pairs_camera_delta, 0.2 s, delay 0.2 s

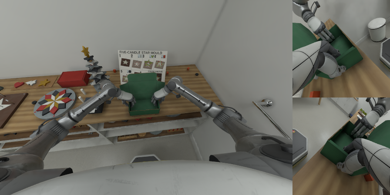R 95 49 789, 0 59 80, -98 15 -11, 4, tips 18 45 133, 25 66 134, 7 65 133, -11 64 130. L -130 63 765, 0 59 80, -100 5 -4, 4, tips 17 -43 132, 25 -63 135, 6 -63 134, -11 -63 130. Base. Head -4 53. Camera 692, 0 -59 -80

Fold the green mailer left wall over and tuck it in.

R: position x=-2 y=-2 z=-3 rotation rx=+0.0 ry=-0.2 rz=+0.1 grip=+2 thumb thumb_x=+0 thumb_y=-1 thumb_z=+0 index index_x=+0 index_y=+1 index_z=+0 middle middle_x=+0 middle_y=+1 middle_z=+0 ring ring_x=+0 ring_y=+1 ring_z=+0 | L: position x=+1 y=-2 z=+3 rotation rx=+0.4 ry=+0.2 rz=+0.3 grip=-4 thumb thumb_x=+2 thumb_y=-31 thumb_z=-16 index index_x=-2 index_y=+16 index_z=-6 middle middle_x=+0 middle_y=+8 middle_z=-3 ring ring_x=+0 ring_y=+1 ring_z=+0 | base forward=+0 left=+0 turn_left=+0.0 | head pan=+0.1 tilt=-0.1
